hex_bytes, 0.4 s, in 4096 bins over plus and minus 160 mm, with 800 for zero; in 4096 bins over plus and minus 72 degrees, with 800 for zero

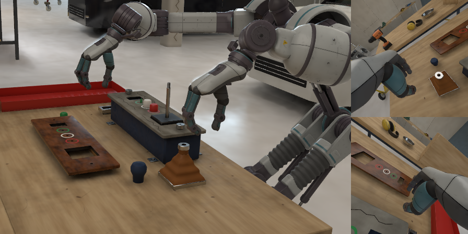R -253 450 1713, -2 100 0, -88 -2 -47, 43, tips 21 27 153, 30 90 155, 6 89 154. L 100 408 1201, -1 100 -1, 88 1 47, 43, tips 22 -27 153, 30 -90 154, 6 -90 155. Base. Camera 606, 2 31 95, 100 -6 0

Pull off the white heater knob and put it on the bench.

BEB48E76A800800800A4B800800800800800800800800800800800800800800800A49800800800800800800800800800800800800
